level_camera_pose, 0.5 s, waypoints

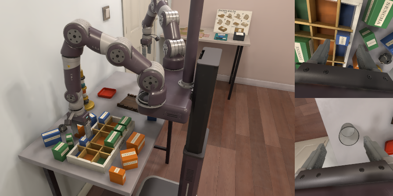R 1 575 1563, 0 100 0, -35 0 -94, 94. L -317 700 797, 1 100 0, -93 0 36, 66. Base. Camera 813, 0 53 85, 100 -1 0
R500644641500600500465500406094 L421675449501600500407500536066 B500500500

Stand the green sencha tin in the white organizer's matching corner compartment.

L395678437500600500407500537066
